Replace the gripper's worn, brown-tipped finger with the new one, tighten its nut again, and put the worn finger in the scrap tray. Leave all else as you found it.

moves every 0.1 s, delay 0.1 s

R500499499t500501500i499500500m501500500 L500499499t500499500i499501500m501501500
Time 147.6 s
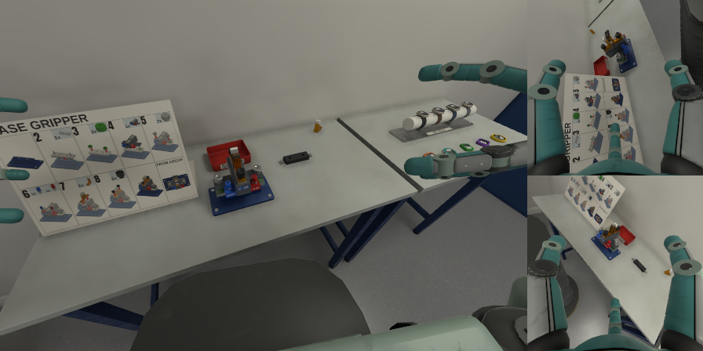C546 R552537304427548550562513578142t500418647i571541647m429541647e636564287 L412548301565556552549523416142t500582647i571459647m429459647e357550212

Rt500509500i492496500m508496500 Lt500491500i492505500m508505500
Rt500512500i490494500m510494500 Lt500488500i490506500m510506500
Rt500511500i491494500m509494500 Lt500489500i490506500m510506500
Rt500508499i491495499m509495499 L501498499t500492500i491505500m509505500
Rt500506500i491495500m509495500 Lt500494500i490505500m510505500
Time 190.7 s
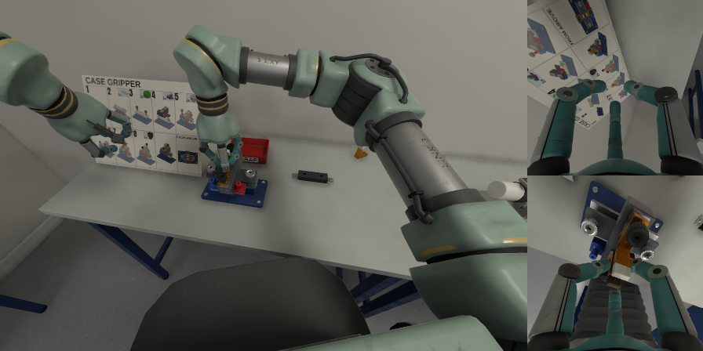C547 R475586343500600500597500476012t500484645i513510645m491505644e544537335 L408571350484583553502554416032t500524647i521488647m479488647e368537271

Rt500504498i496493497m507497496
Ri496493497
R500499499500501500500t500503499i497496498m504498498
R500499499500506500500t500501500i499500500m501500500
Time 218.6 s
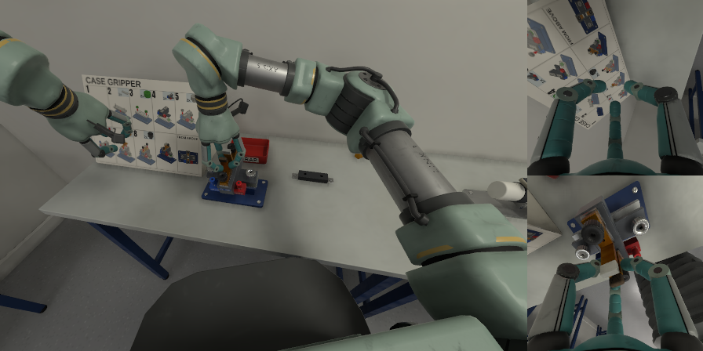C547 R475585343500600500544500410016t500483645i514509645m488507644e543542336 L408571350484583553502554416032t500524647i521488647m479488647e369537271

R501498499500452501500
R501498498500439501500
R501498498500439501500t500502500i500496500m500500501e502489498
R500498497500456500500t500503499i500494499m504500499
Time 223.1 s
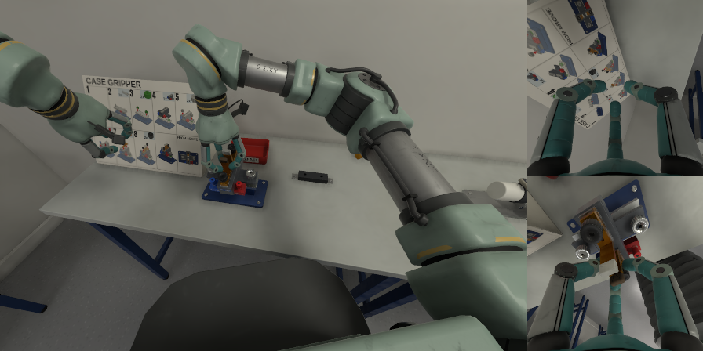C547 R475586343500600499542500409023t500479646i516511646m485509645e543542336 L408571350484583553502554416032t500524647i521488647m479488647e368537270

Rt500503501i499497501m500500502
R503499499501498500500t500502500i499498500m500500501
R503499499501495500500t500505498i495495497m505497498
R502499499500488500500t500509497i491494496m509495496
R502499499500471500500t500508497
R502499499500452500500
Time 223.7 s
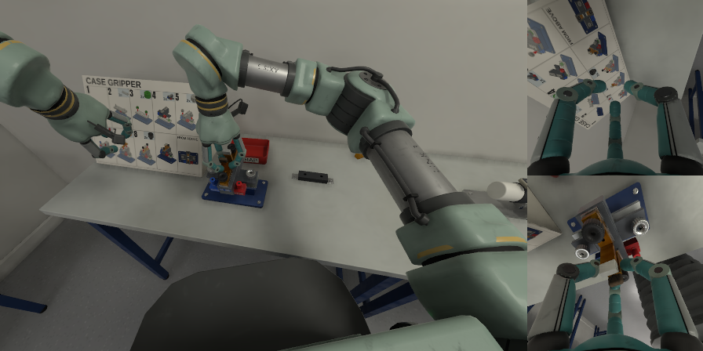C547 R475586343500600500547500412016t500482646i514508645m488506644e543542336 L408571350484583553502554416032t500524647i521488647m479488647e369537271

R501498499500439500500t500505498i494494497
R500498498500438500500t500503499i499496499m501500500e499491498
R500499498499457500500m504499499
R500499497499478500500t500504498m507498497
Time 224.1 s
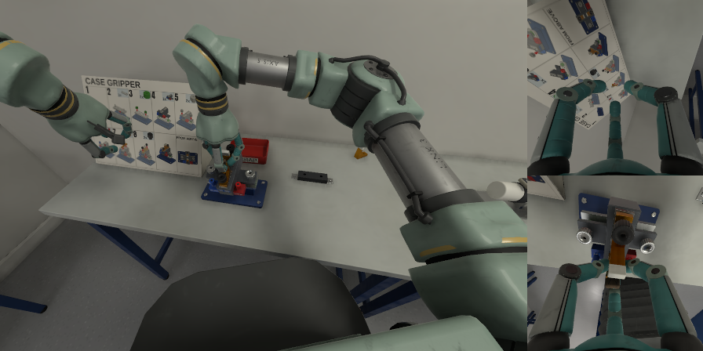C547 R475585344500600500591500459012t500484646i510507644m488506645e544537335 L408571350484583553502554416032t500524647i521488647m479488647e368537270

Rt500505498i497494498
Ri497494498m504499498
Rt500504499m502499499
R501499499500501501500t500503499i498496499
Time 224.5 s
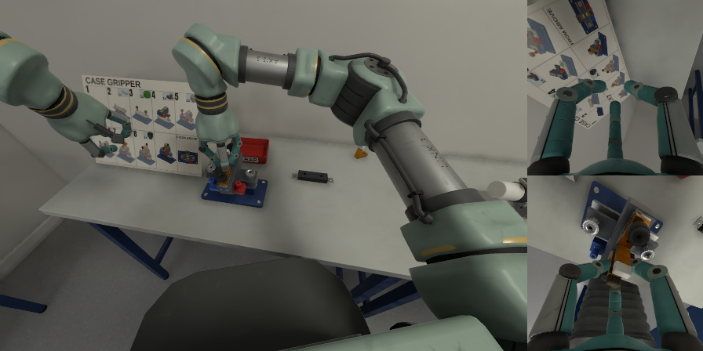C547 R475585343501600500597499477012t500484646i512509645m491505644e544536335 L407571350484583553502554416032t500524647i521488647m479488647e368537270

R501499498500505501500t500501500i499498500m501500500
R501499499500513500500t500499500i501500500m499500500
R501499499500530500500t500498500i502501500m498501500
R501499499500548500500t500496500i503502500m497502500
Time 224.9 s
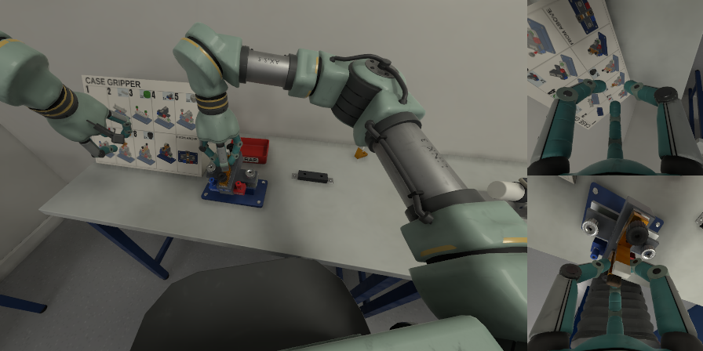C547 R475585343500600500596500471013t500484646i513509645m490506644e544537335 L407571350484583553502554416032t500524647i521488647m479488647e368537270

R501499498500561500500
R501499498500561500500t500498500
R501499499500543500500
R501499499500521500500t500499500i501500500m496502501
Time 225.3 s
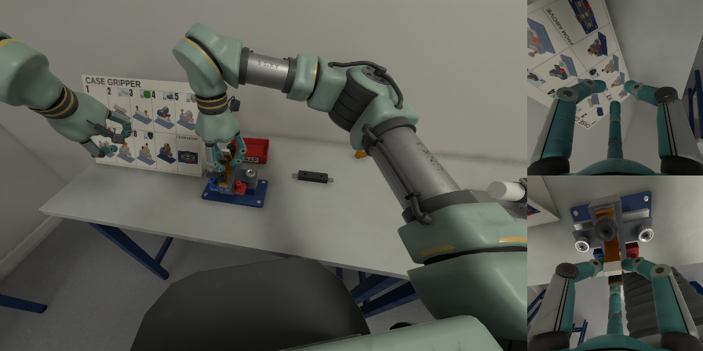C547 R475585343500600500558500418020t500480646i515511645m488507644e544540336 L408571350484583553502554416032t500524647i521488647m479488647e368537270

R502499499500506500500
R502499499
hold
Rt500503500i499498501m500501501
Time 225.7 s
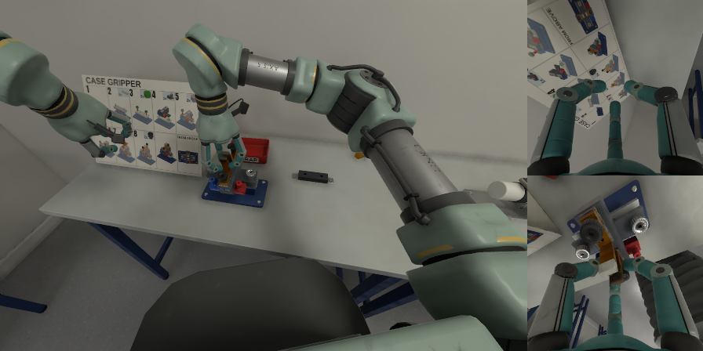C547 R475585343500600500542500409023t500479646i516511645m485508645e543541336 L408571350484583553502554416032t500524647i521488647m479488647e369537271

R502499499500499500500t500502499i500498500
R502499499500498500500t500505498i495496498m505498498
R502499499500495500500t500507497i492495496m508495496
R502499499501489500500
R502499499501471500500m505497498e500496499
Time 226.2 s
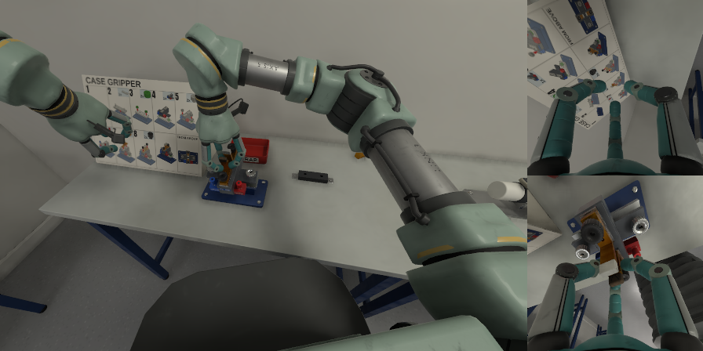C547 R475585343500600499544500410017t500482645i514509645m488507644e544541336 L408571350484583553502554416032t500524647i521488647m479488647e369537271

R502499499500452500500i494496497
R501498499500439500500t500504499i496495498
R500498499500438500500t500502500i500497500m500500501
R500498498500456500500t500503499i501496500m502499499
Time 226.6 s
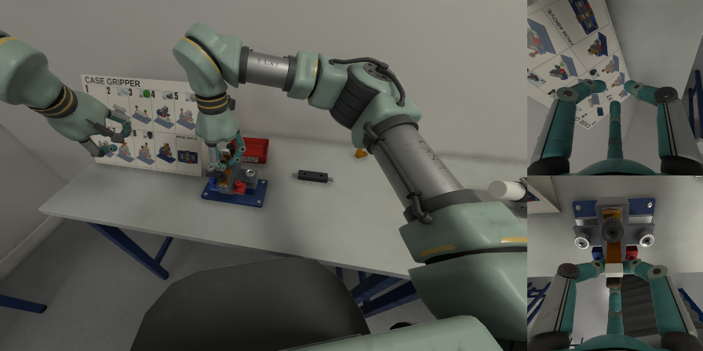C547 R475585343500600500581500442012t500483645i511509644m490505643e544538335 L408570350484583553502554416032t500524647i521488647m479488647e368537270

Ri499498500m505498498
Ri499496499m503499498
Rt500503499i497495498
Rt500504498i496494497m503499498
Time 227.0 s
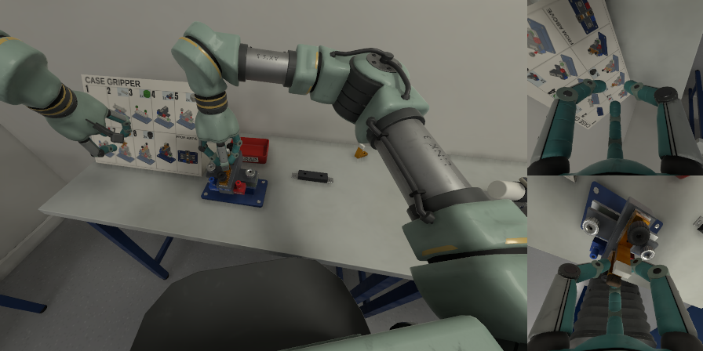C547 R475585343501600500597499476013t500484645i513509645m491505643e544535335 L407570350484583553502554416032t500524647i521488647m479488647e368537270

Rt500503499i497495498
R501499499500505501500t500501500i499498500m501500500e498506502
R500499498500512501500t500499500i501501500m499500500
R501499499500531500500t500497500i502501500m498501500
R501499499500548500500i502501500m498501500
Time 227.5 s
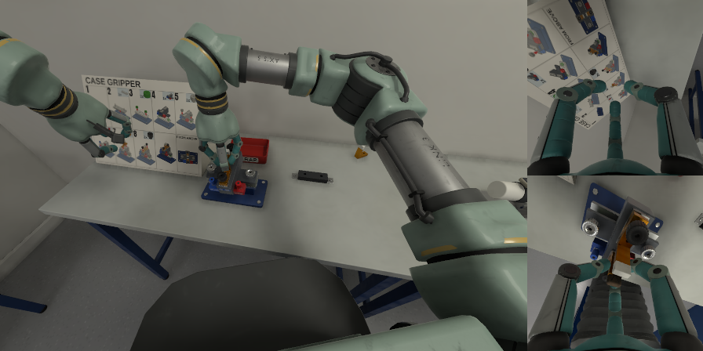C547 R475585343500600500596500471013t500484645i513510645m490505644e544536335 L408571350484583553502554416032t500524647i521488647m479488647e368537270

R501499499500561500500m498501500
R501499498500561500500e496516502
R501499498500543500500
R501499499500521500500i501500500m497502501
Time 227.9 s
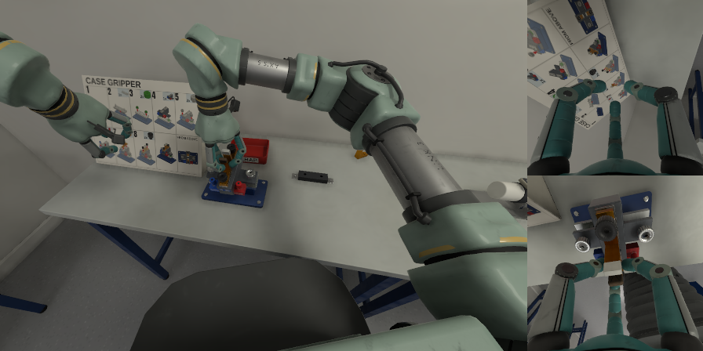C547 R475585343500600500558500418018t500481645i515511645m488506643e544540336 L408571350484583553502554416032t500524647i521488647m479488647e368537270

R502499499500506500500
hold
hold
R502499499500499500500t500502501i499498501m499501502
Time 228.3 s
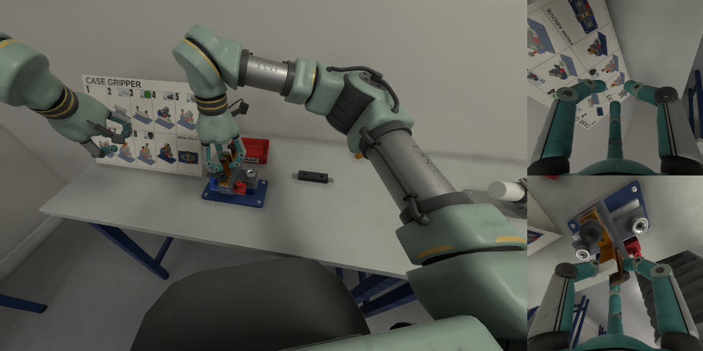C547 R475585343500600500542500409021t500480645i516511645m486508644e543542336 L408571350484583553502554416032t500524647i521488647m479488647e369537271

R502499499500497500500t500501500i500498500m499501501
R502499499500494500500t500504499i495496498m504498499
R502499499500488500500t500507497i491495496m508496497
R502499500500471500500i492495496
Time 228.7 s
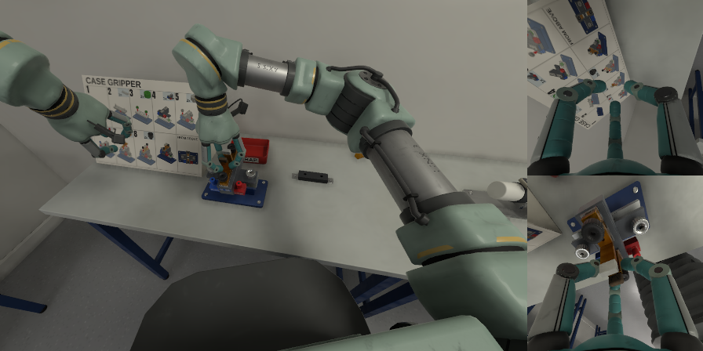C547 R475585343500600500546500411018t500482646i515509645m486507645e543542336 L408571350484583553502554416032t500524647i521488647m479488647e369537271

R502498499500452500500
R501498499500439500500i495494497
R500498498500439501500t500502499i499496499m500500501e500490498
R500498498500457501500m503499499
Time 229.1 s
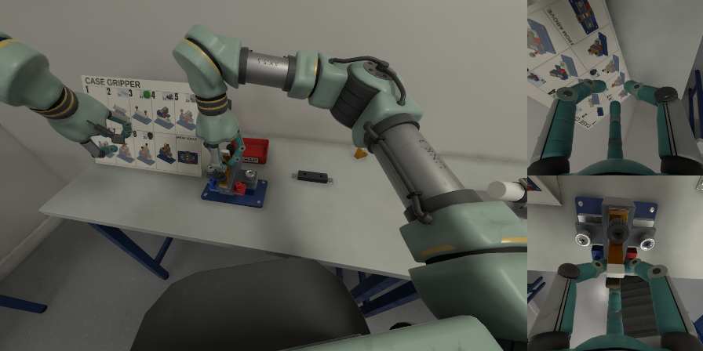C547 R475585343500600500587500451012t500484645i511507644m489506644e544538335 L408571350484583553502554416032t500524647i521488647m479488647e368537270

R501499497500478500500t500504499m505498498
Ri497495498m505498497
R501499499500499500500t500505499i496494498
Ri495493497m505498497
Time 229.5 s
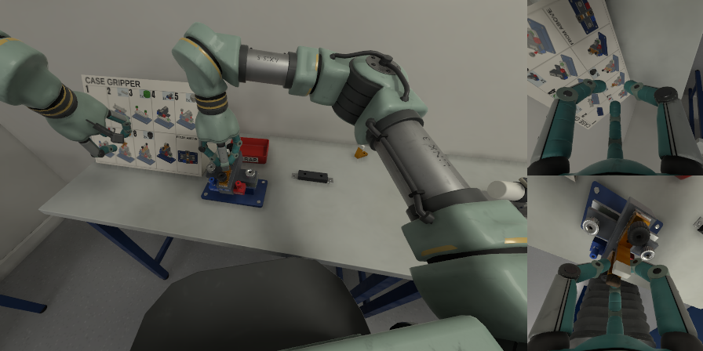C547 R475585343500600500597500477012t500484645i512509645m491505644e544536335 L407570350484583553502554416032t500524647i521488647m479488647e368537270

R501499499500501500500i497495498m503499498
R500499499500505500500t500501499i499498499m501500499
R500499499500513500500t500499500i501500500m499500500
R500499499500531500500t500497500i502501500m498501500
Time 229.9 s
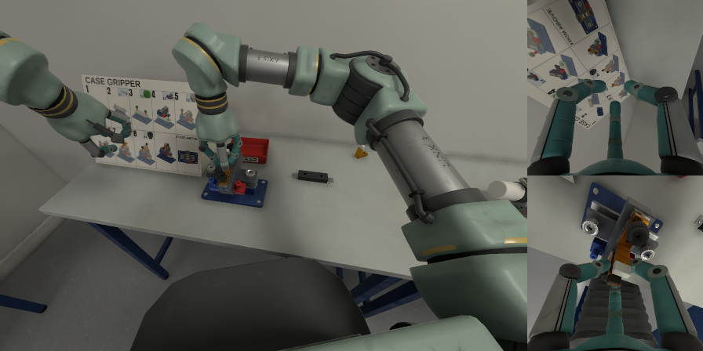C547 R475585343500600500596500473013t500484645i512509645m490505644e544536335 L407571350484583553502554416032t500524647i521488647m479488647e368537270

R501499498500548500500t500496500i502501500m497501500
R501499498500561501500t500497500m498501500e497516503
R502499498500561501500t500499500
R502499499500543500500
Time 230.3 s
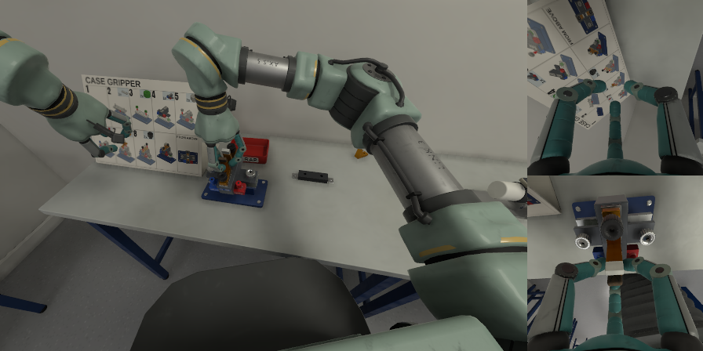C547 R475585343500600500565500424019t500480646i515510645m488506644e544539335 L408571350484583553502554416032t500524647i521488647m479488647e368537270

R502499499500521500500m499501501
R501499499m497502501
R502499499500501500500
hold
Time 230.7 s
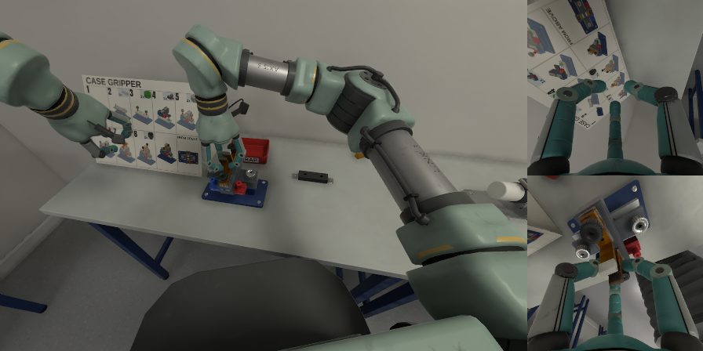C547 R475585343500600500542500409020t500480646i515511645m487507644e544542336 L408571350484583553502554416032t500524647i521488647m479488647e369537271

Rt500502501i500498502m499501502
R502499499500499500500t500501500i501498501m500500501
R502499499500497500500t500505498i496496498m505498498
R502500500500494500500t500508497i491494496m509495496
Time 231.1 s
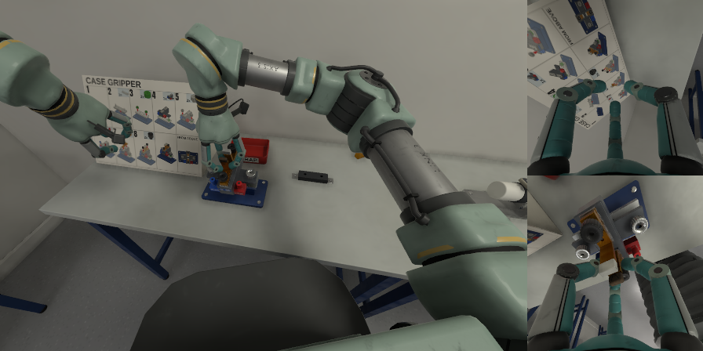C547 R475585343500600500542500409021t500480646i516509646m485508646e543541336 L408571350484583553502554416032t500524647i521488647m479488647e369537271

R502499500500488500500
R502499499500471500500
R502498499500453500500t500505498i494494496
R501498499500439501500i495494497e502489498
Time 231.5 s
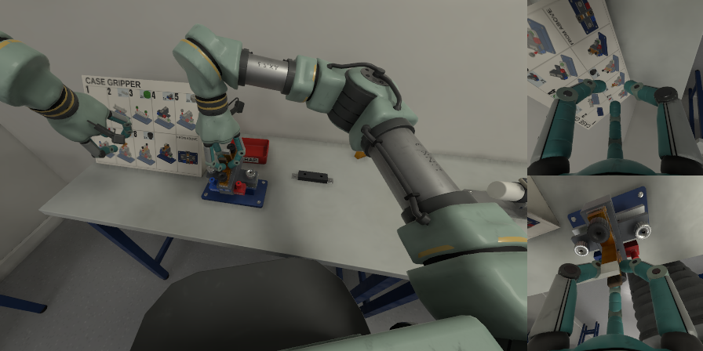C547 R475586343500600500562499421011t500484645i511509645m492505643e543540336 L408571350484583553502554416032t500524647i521488647m479488647e368537270

R500498498500439501500t500503499i500496499m501500500
R500499498500456500500m504499498
R501499497500478500500t500504498i499498499m507498497
R501499498t500505498i497495498
